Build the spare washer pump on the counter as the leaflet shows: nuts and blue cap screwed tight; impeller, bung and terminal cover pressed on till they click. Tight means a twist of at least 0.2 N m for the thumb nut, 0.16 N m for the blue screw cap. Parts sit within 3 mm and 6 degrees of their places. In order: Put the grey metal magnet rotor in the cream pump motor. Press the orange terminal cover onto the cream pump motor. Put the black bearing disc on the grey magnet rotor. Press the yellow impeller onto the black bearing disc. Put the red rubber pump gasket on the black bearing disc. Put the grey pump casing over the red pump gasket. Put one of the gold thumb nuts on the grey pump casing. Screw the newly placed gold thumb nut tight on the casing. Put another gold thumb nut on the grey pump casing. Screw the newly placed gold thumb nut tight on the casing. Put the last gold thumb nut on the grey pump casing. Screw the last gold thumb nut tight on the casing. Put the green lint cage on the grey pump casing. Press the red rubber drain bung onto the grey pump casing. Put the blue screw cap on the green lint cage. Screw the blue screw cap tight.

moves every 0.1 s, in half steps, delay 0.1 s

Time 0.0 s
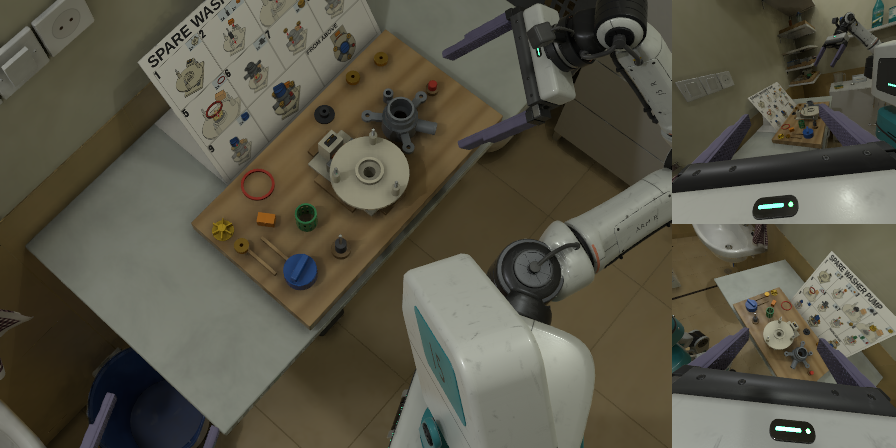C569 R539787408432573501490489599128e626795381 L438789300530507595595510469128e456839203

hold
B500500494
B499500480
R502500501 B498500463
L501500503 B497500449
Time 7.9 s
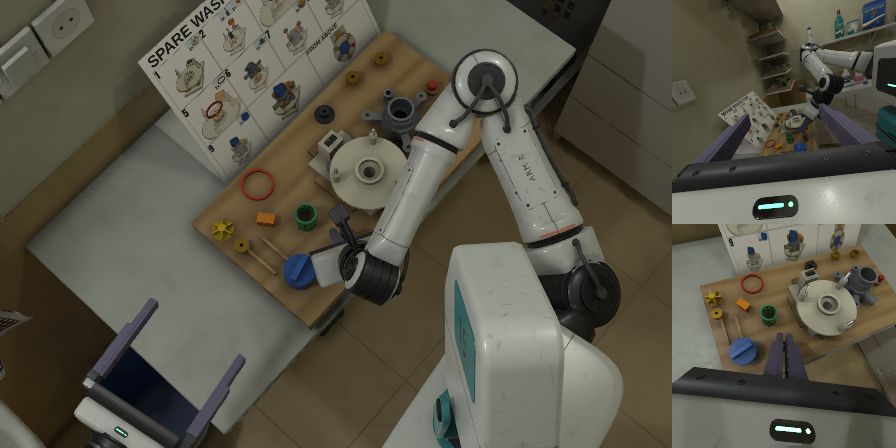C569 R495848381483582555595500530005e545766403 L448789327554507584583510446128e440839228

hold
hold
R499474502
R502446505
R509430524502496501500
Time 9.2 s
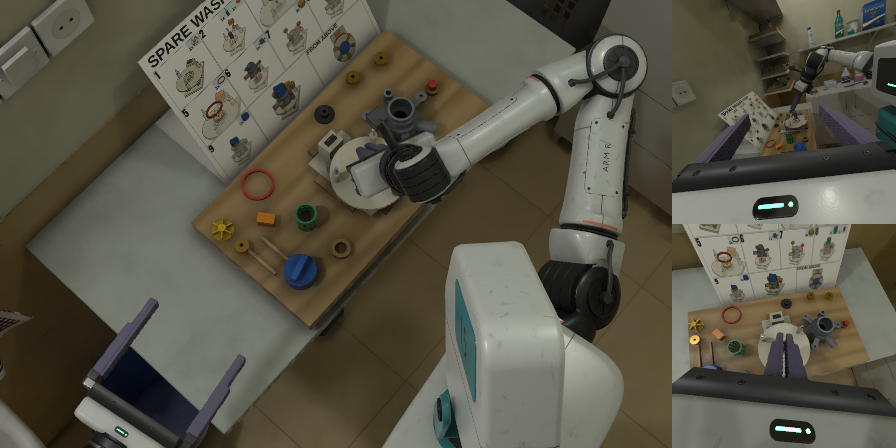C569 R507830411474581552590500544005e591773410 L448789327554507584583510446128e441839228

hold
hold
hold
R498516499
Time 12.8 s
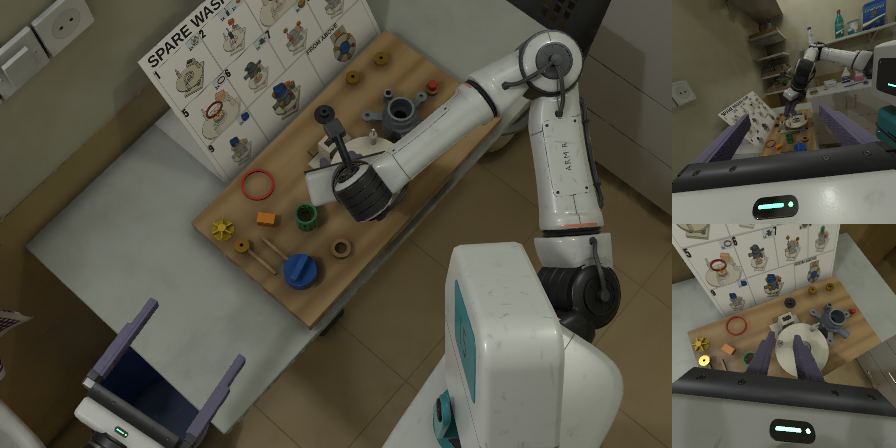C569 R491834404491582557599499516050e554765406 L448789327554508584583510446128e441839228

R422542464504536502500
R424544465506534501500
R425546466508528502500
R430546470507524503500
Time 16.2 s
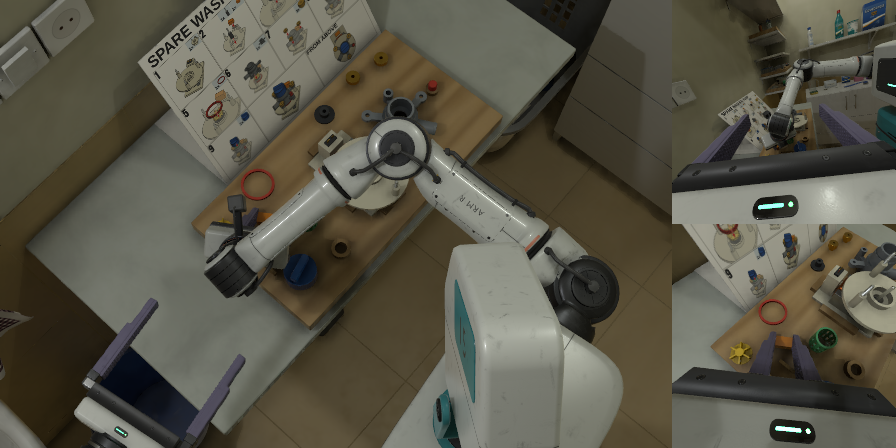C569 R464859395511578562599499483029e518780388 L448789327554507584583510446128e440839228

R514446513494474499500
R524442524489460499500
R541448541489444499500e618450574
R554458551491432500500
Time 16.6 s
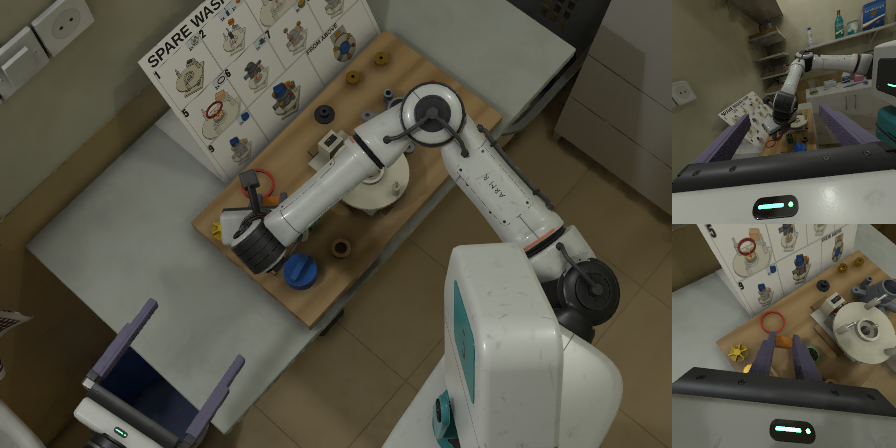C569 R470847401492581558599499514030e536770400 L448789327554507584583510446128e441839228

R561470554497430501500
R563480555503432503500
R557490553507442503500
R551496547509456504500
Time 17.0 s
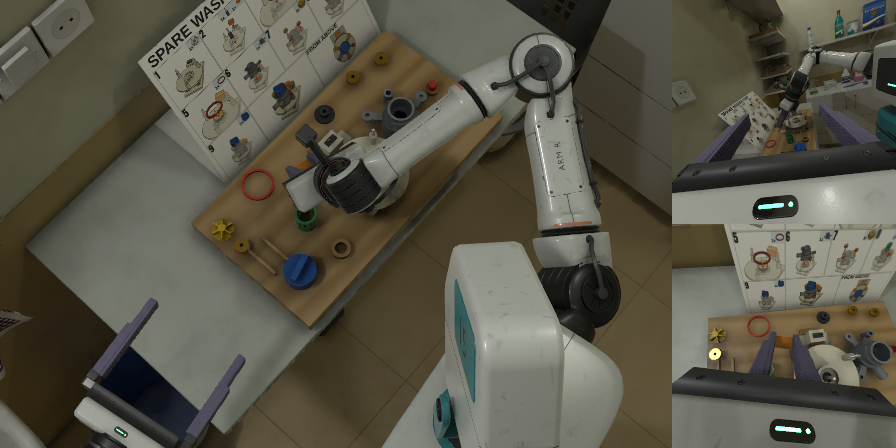C569 R484842413461580546577501564029e575773412 L448789327554507584583510446128e441839228

R537506535507470503500
R523514522504482502500
R512510512
hold
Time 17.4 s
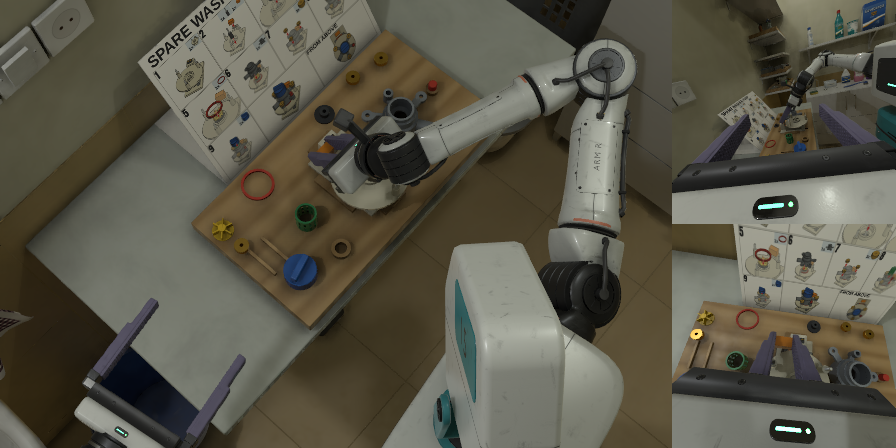C569 R489843417454578543569500573029e590779412 L448789327554507584583510446128e441839228

R500500500
R500500500502500501500
hold
hold
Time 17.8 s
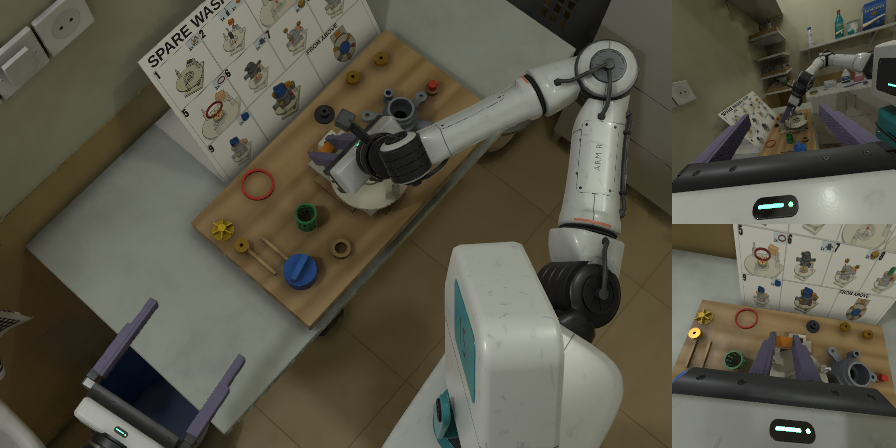C569 R489843417454577544569500573029e590779412 L448789327554507584583510446128e441839228

R503500517e508496497
R507500532
R508502536499500497500
R507502534499500493500
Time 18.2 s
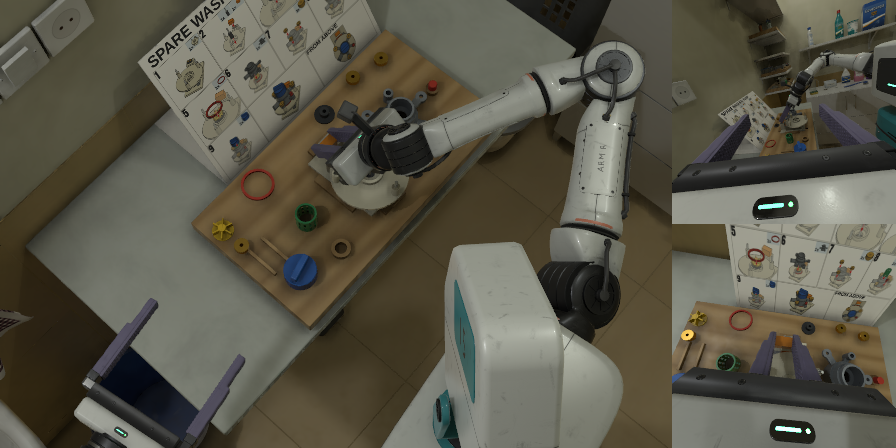C569 R490844423455578544569499573029e593780411 L448789327554507584583510446128e440839228

R501506522496502485500
R495508511496502476500
R492510503495500472500
R494510499495500473500
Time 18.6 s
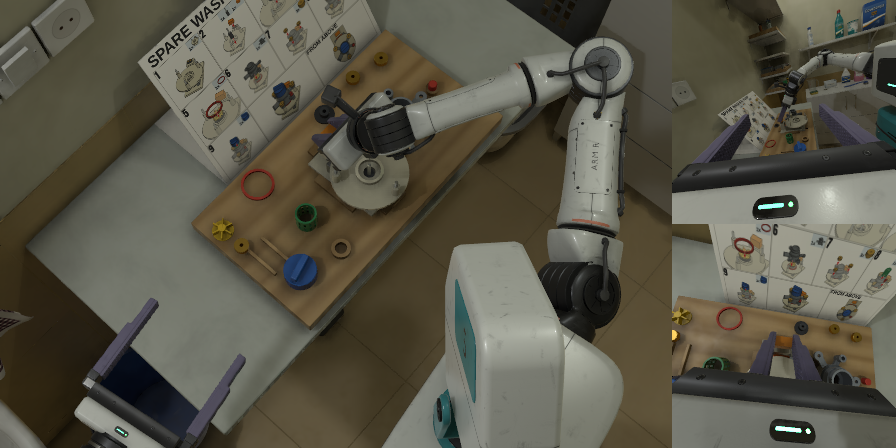C569 R490845426468586541568491572029e584776412 L448789327554507584583510446128e440839228

R496508498496500485500
R500506500
R507506499
R513504500
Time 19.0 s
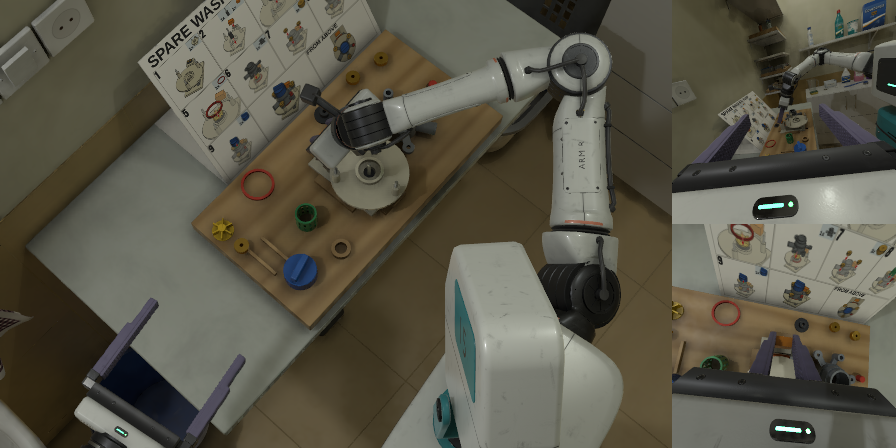C569 R490847426474588539568488573029e581774412 L448789327554507584583510446128e440839228

hold
R506502501
R504502500501500507500
R504504500502500514500
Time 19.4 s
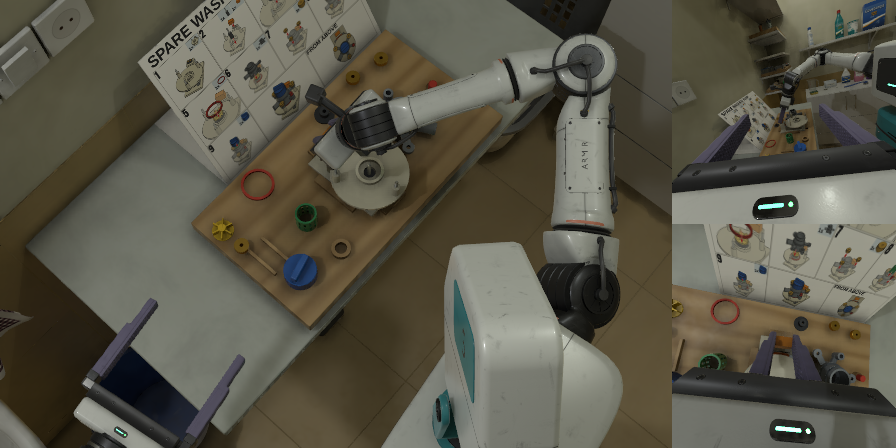C569 R491847426471587540568489573029e583776412 L448789327554507584583510446128e440839228

R504506500504500520500
R503506499504500520500
R503504499504500520500
R500502500503500517500e530512496
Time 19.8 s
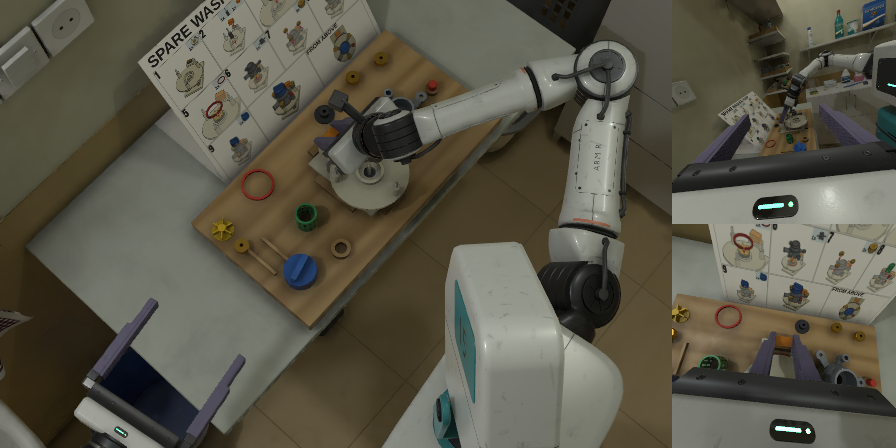C569 R491847426456579543569498573029e592781412 L448789327554507584583510446128e440839228

R500502500502500510500
hold
hold
R500508500
R500512500
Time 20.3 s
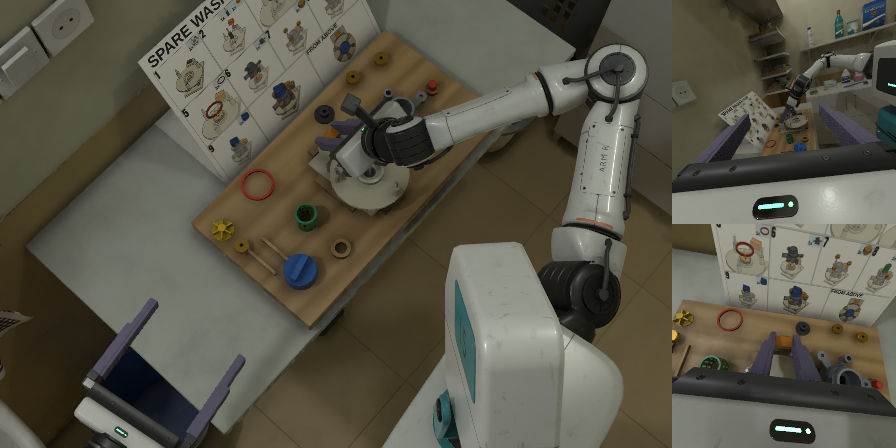C569 R491847426454577544569499573029e594782411 L448789327554507584583510446128e441839228

R500518500
R500522500
R500526500
R500530500
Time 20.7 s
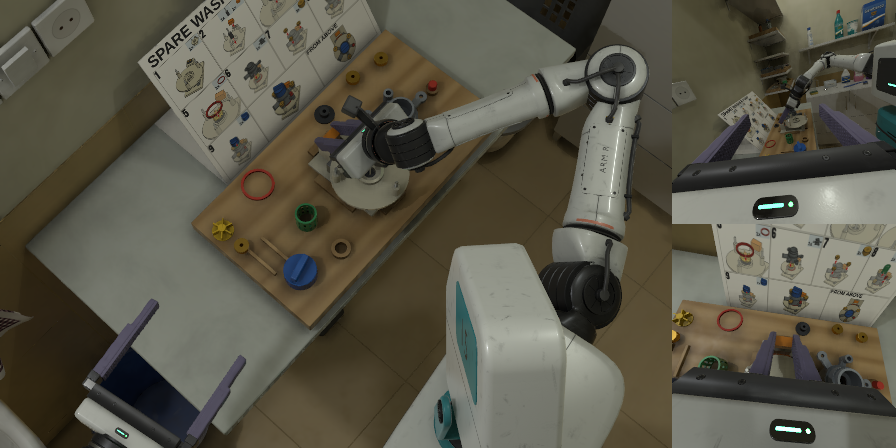C569 R491848426454576545569499573029e594782411 L448789327554507584583510446128e441839228

hold
hold
R500522500
R500516500
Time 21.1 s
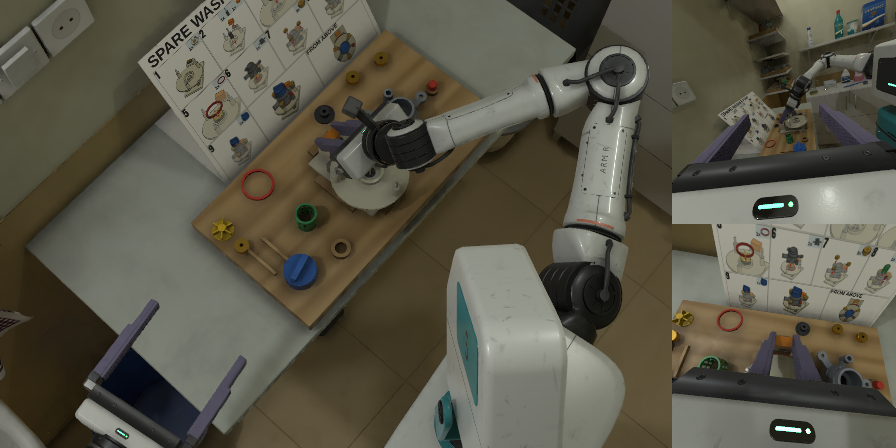C569 R491848426454576545569499572029e594782411 L448789327554507584583510446128e441839228

R500508500496500498500
R500502500
R500498500
R500496500
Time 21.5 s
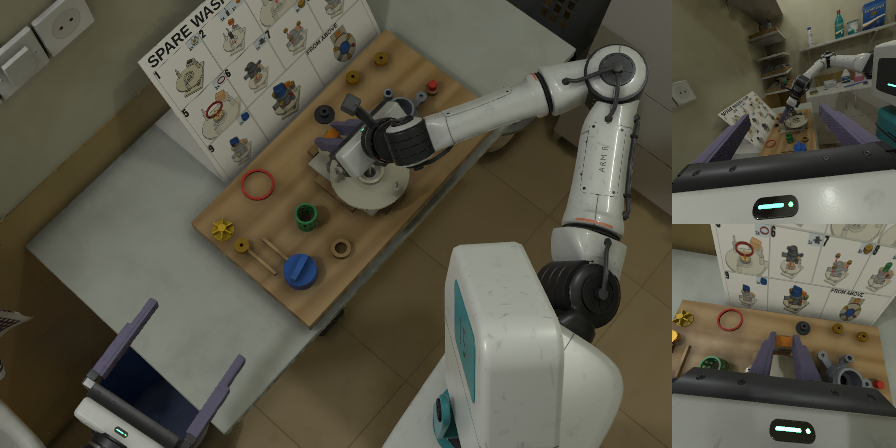C569 R491848426454577544569500572029e594782411 L448789327554507584583510446128e440839228

hold
hold
R500500500
R500502500500500500514
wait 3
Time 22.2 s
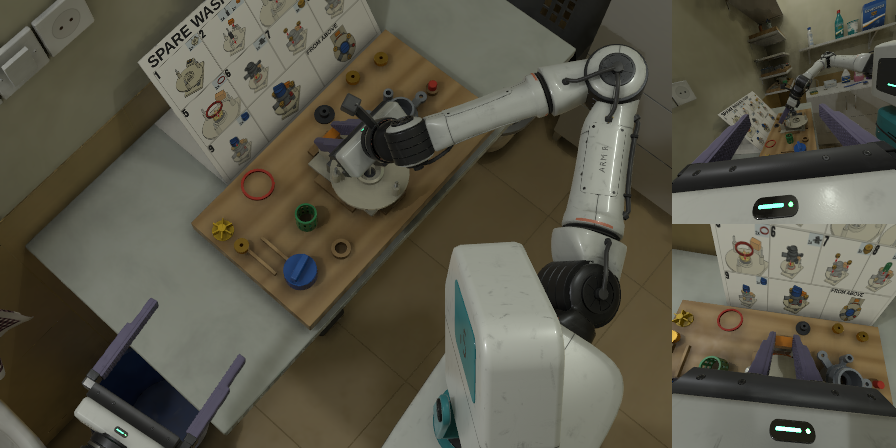C569 R491848426454577544569500572043e594782411 L448789327554507584583510446128e441839228

hold
hold
R499480502498502499500
R498462510497504497493
R496464538493506492500
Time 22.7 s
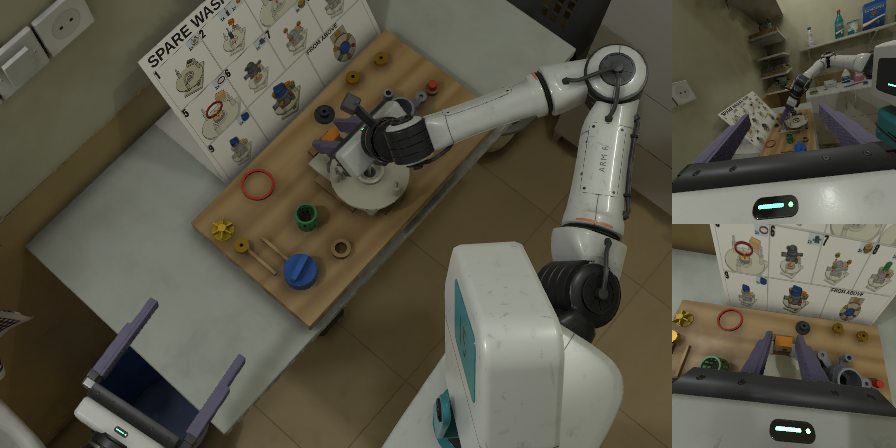C569 R491844427456578544570500571043e594781411 L448789327554507584583510446128e441839228

R494482566489510491500e476478500
R491512573489514491500
R492536565490514489500
R496542542493510492500
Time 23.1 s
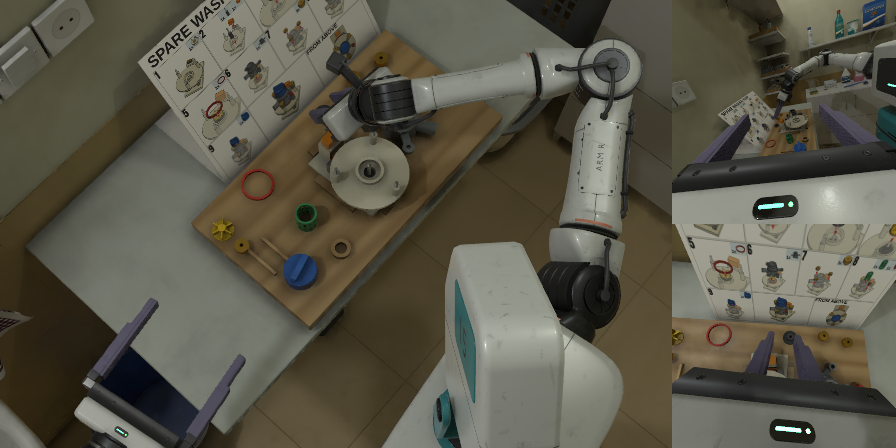C569 R490844440465585540576500565036e587778412 L448789327554507584583510446128e440839228

R498538519497506497500
R501524507
hold
R500500500500500500500
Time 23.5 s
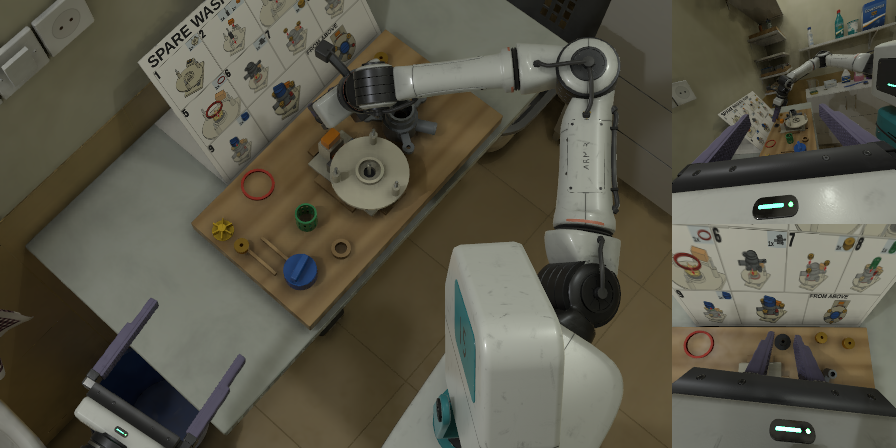C569 R490851444469587539578500563036e584779413 L448789327554507584583510446128e440839228

hold
hold
R497514503
R496528505
R495532506
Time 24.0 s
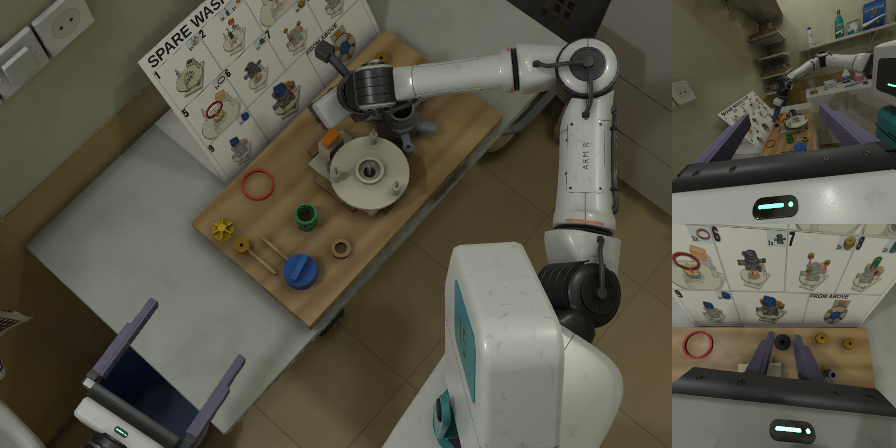C569 R489854445469587539578500563036e583780413 L448789327554507584583510446128e440839228

R496528505
R497522503
R498516504
R499510502
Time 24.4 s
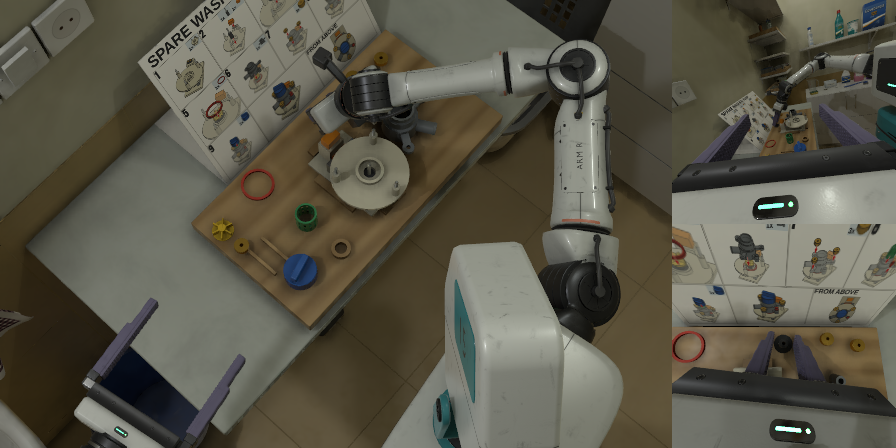C569 R488858446469587539578500563036e582781413 L448789327554507584583510446128e440839228

hold
hold
R500498500500500500464
hold
hold
